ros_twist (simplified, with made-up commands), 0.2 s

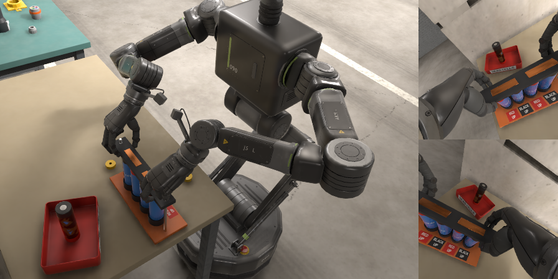R 487 -31 163, 1 17 -98, 100 -4 0, 40, tips 15 18 124, 23 73 125, 7 73 125, -10 43 56, -22 42 51. L 492 152 163, 0 -18 -98, -100 3 0, 39, tips 15 -19 124, 24 -73 125, 6 -73 125, -10 -43 56, -22 -42 51. Base. Camera 805 651 925, -49 -52 -69, -78 62 9

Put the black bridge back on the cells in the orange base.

right_twist: {linear: {x: -0.001, y: 0.001, z: -0.001}, angular: {x: 0.00, y: 0.00, z: 0.00}}
right_gripper: {position: 0.041}
right_thumb: {thumb_x: -0.003, thumb_y: -0.030, thumb_z: 0.005}
right_index: {index_x: 0.002, index_y: 0.026, index_z: 0.003}
right_middle: {middle_x: 0.001, middle_y: 0.021, middle_z: 0.003}
right_ring: {ring_x: 0.000, ring_y: 0.000, ring_z: 0.000}
right_little: {little_x: 0.000, little_y: 0.000, little_z: 0.000}
left_twist: {linear: {x: 0.000, y: 0.000, z: 0.000}, angular: {x: 0.00, y: 0.00, z: 0.00}}
left_gripper: {position: 0.041}
left_thumb: {thumb_x: 0.000, thumb_y: 0.030, thumb_z: 0.005}
left_index: {index_x: 0.001, index_y: -0.027, index_z: 0.003}
left_middle: {middle_x: 0.000, middle_y: -0.024, middle_z: 0.003}
left_ring: {ring_x: 0.000, ring_y: 0.000, ring_z: 0.000}
left_little: {little_x: 0.000, little_y: 0.000, little_z: 0.000}
cmd_vel: {linear: {x: 0.000, y: 0.000}, angular: {z: 0.00}}
